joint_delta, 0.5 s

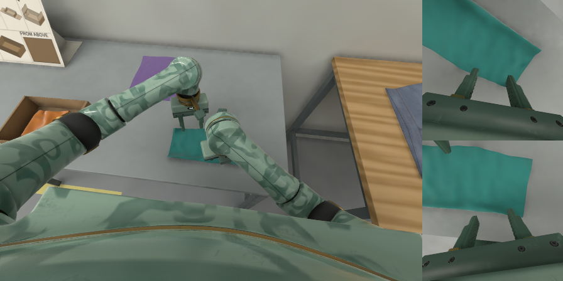R joints 23 3 -55 106 60 -138 89, 343 3 852, 18 0 -98, 34 -94 6, 54. L joints 48 19 -57 84 98 -126 -66, 439 115 853, -17 -1 -99, -33 94 5, 53. Torso joints 383. Base. Head 7 63. Camera 114 7 1400, 45 5 -89, 12 -99 0

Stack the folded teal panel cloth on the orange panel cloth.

R511454501425452552566503 L508438492422487505381506
